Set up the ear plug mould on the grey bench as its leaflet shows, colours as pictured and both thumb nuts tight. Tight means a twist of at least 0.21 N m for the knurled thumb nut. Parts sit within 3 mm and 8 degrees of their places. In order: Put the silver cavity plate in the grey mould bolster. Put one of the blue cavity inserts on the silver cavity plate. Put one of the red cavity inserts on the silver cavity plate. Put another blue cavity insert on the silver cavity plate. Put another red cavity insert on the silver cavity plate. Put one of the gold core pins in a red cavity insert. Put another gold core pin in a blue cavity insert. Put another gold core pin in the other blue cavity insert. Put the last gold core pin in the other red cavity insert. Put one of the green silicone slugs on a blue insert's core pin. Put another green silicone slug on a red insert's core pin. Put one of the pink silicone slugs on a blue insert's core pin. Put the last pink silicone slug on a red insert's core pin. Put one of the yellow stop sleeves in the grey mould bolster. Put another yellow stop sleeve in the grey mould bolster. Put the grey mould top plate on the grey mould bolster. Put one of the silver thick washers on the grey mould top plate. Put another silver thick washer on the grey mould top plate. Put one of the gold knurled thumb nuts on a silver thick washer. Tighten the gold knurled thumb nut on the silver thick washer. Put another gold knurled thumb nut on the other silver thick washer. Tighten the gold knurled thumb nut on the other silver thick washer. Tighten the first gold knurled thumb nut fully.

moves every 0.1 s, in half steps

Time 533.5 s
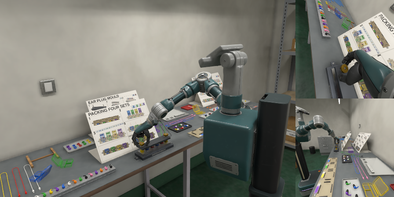C516 R487648528500600501400500504037t515521624i524573625m506574625r490540566l478539560e581567558

R500498500498436499500
R497498501500438500500e515542515
R498500499500438500500
R501500498500436500500
R502498496500428500500
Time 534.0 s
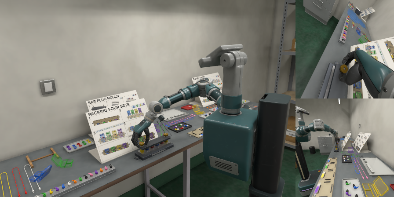C516 R486648528500600501413500451037t515521624i524573625m506574625r490540566l478539560e583575561

R502498496500420500500
R502500496500410500500
R499500497501400498500e433544484
R500500496501392498500
R500498496501390498500e405520463
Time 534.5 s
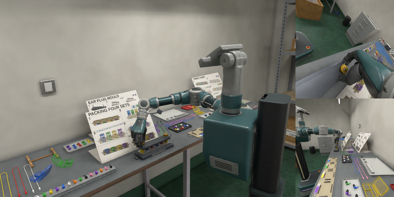C516 R486648528500600500478500402037t515521624i524573625m506574625r490540566l478539560e571588559

R502500496501388498500
R501498498503388499500e399502445
R499500497503388499500
R498498499504390500500e415492439
R501498498503412497500
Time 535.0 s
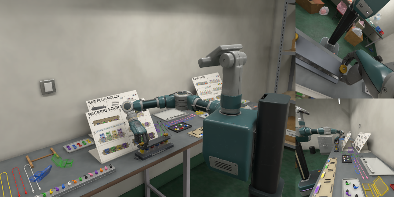C516 R486648528499600499567500426037t515521624i524573625m506574625r490540566l478539560e549590546

R500496500503454497500
hold
R502500501504498500500
hold
hold
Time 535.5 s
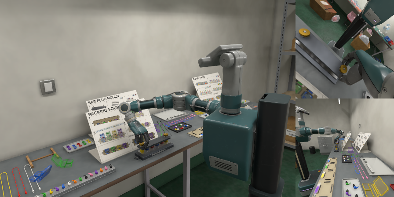C516 R486648528500600500576500434037t515521624i524573625m506574625r490540566l478539560e545589543

Rt500501500i500498500m500498500
R501500498500500500500t500504500i500496500m500495500
Ri500496500
Ri500496500m500495500
R502498496t500503500i500496500m500495500
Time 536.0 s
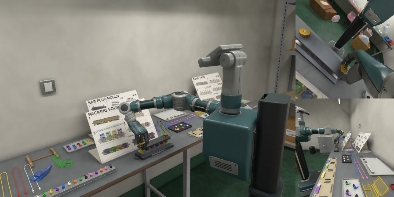C516 R486648528500600500576500434028t515525624i524568625m506568625r490540566l478539560e545589543

Ri500496500m500495500
Rt500499500i500496500m500495500
Rt500498500i500495500m500495500
Ri500495500m500501500
Rt500503500i500499500m500498499
Rt501510499i499497499m500496498r500500499l501501498
